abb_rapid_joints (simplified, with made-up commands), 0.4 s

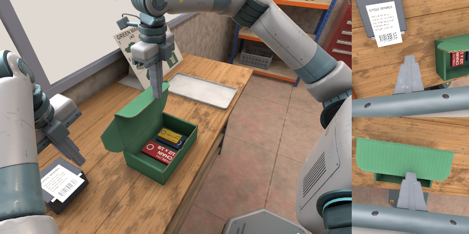R joints 123 7 -96 74 -58 97 -111, 594 39 249, 0 0 -100, -4 -100 0, 0. L joints 115 44 -97 78 114 -99 35, 660 307 190, -1 -17 -99, -3 -98 17, 0. Torso joints 556. Base. Camera 295 458 606, 37 -65 -66, -87 -49 0
T_ROB_R: MoveAbsJ [122.9,6.7,-96.5,73.7,-58.4,96.8,-111.0], v10, fine, tool0;
T_ROB_R: g_MoveTo 0.0;
T_ROB_L: MoveAbsJ [114.8,43.6,-96.5,78.0,113.6,-98.5,35.2], v10, fine, tool0;
T_ROB_L: g_MoveTo 0.0;
Set_torso [556.4];
Set_base [0.0,0.0,0.0];

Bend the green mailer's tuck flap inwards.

T_ROB_R: MoveAbsJ [119.2,7.4,-98.8,76.5,-61.1,92.3,-110.7], v150, fine, tool0;
T_ROB_R: g_MoveTo 0.1;
T_ROB_L: MoveAbsJ [114.9,43.8,-96.5,78.5,113.6,-98.4,35.4], v10, fine, tool0;
Set_torso [558.1];
Set_base [0.5,0.0,0.0];
